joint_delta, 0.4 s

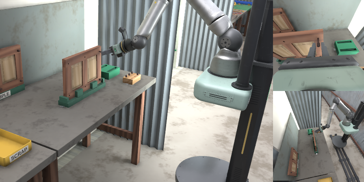R joints 12 45 32 119 -154 52 -32, 667 111 214, 91 -1 -42, -1 -100 0, 18. Torso joints 479. Base. Camera -182 1504 690, 39 -83 -39, -89 -44 6

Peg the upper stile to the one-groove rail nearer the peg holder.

R502515500535448583537500 B500500500
